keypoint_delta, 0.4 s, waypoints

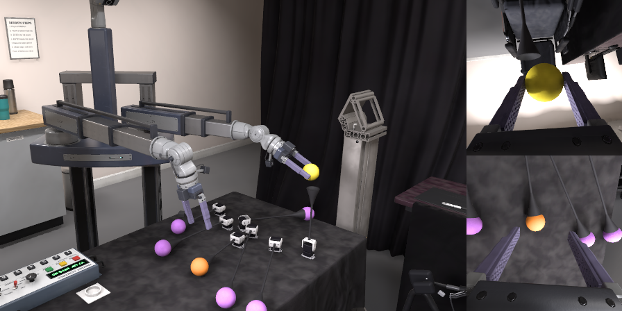R -101 600 1226, 23 97 3, 68 -14 -72, 80. L 280 479 1386, 75 46 -47, 56 -6 83, 58. Camera 793, 0 29 96, 100 -1 0

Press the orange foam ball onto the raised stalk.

R500499500500501500500501500 L459494635504494540544488541
